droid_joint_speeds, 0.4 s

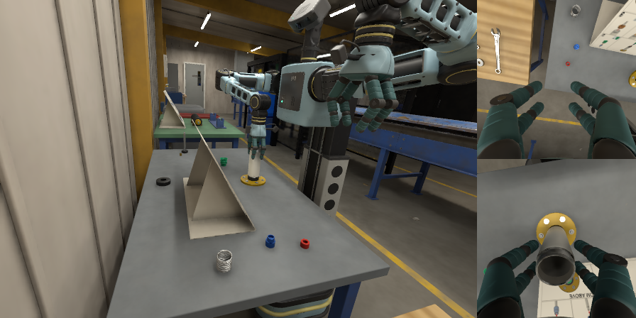R joints 92 14 -108 129 -100 75 -150, 241 -1 131, 0 0 -100, 8 100 0, 51, tips 19 -33 131, 19 33 131, -19 33 131, -19 -33 131. L joints 72 130 -53 122 -68 102 -80, 220 498 352, 0 0 -100, 21 -98 0, 41, tips 19 28 131, 19 -29 131, -19 -28 131, -19 28 131. Torso joints 705. Base. Camera 549 858 401, -25 -92 -31, -97 24 6

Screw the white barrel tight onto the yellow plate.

[0.00, 0.00, 0.00, 0.00, 0.00, 0.00, -0.01, 0.55, 0.000, 0.000, 0.000, 0.000, 0.000, 0.000, 0.000, 0.000, 0.000, 0.000, 0.000, 0.000, 0.00, 0.00, 0.00, 0.00, 0.00, 0.00, 0.00, 0.64, 0.000, 0.000, 0.000, 0.000, 0.000, 0.000, 0.000, 0.000, 0.000, 0.000, 0.000, 0.000, 0.000, 0.000, 0.000, 0.000]
